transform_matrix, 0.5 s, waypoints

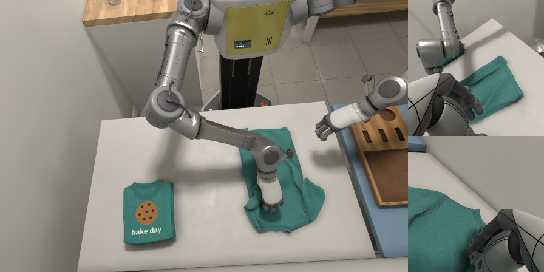R 697 -16 22, -1 -1 -100, 100 9 -1, 0, tips 20 55 128, 26 59 135, 6 58 134, -11 56 132. L 500 209 143, 0 0 -100, -18 98 0, 30, tips 15 -28 134, 25 -73 135, 7 -74 135, -11 -74 131. Base. Camera 868 -201 938, -45 -4 -89, 8 99 -8
right matrix: -0.094 0.996 -0.006 0.697 0.996 0.094 -0.006 -0.016 -0.005 -0.006 -1.000 0.022; gripper: 0.000; thumb: 0.020 0.055 0.128; index: 0.026 0.059 0.135; middle: 0.006 0.058 0.134; ring: -0.011 0.056 0.132
left matrix: -0.984 -0.178 0.003 0.500 -0.178 0.984 0.004 0.209 -0.003 0.003 -1.000 0.143; gripper: 0.030; thumb: 0.015 -0.028 0.134; index: 0.025 -0.073 0.135; middle: 0.007 -0.074 0.135; ring: -0.011 -0.074 0.131
base: 0.000 0.000 0.000

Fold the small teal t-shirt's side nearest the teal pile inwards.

right matrix: -0.161 0.987 0.002 0.699 0.987 0.161 0.000 -0.023 0.000 0.002 -1.000 0.046; thumb: 0.023 0.080 0.113; index: 0.020 0.034 0.123; middle: 0.006 0.048 0.129; ring: -0.011 0.055 0.132
left matrix: -0.984 -0.178 0.002 0.500 -0.178 0.984 0.005 0.209 -0.003 0.004 -1.000 0.143; middle: 0.007 -0.073 0.135
